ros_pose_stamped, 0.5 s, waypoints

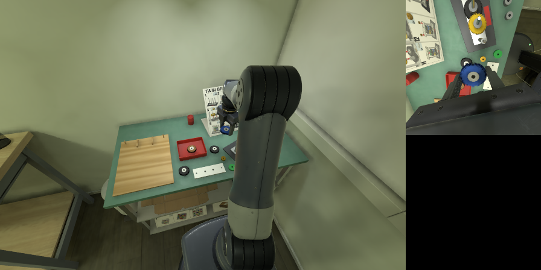R 515 -133 1013, 0 1 -100, -94 -33 0, 56. Base. Head -16 46. Camera 18 131 1543, 67 -19 -72, -28 -96 0
pose: {position: {x: 0.5154, y: -0.1330, z: 1.0130}, orientation: {x: -0.816, y: 0.578, z: 0.003, w: 0.004}}
gripper: {position: 0.0565}
base: {forward: 0.0000, left: 0.0000, turn_left: 0.000}
head: {pan: -0.279, tilt: 0.802}

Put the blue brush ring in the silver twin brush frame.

pose: {position: {x: 0.5230, y: -0.2832, z: 1.0045}, orientation: {x: -0.816, y: 0.578, z: 0.001, w: 0.001}}
gripper: {position: 0.0486}
base: {forward: 0.0000, left: -0.0001, turn_left: 0.000}
head: {pan: -0.282, tilt: 0.801}
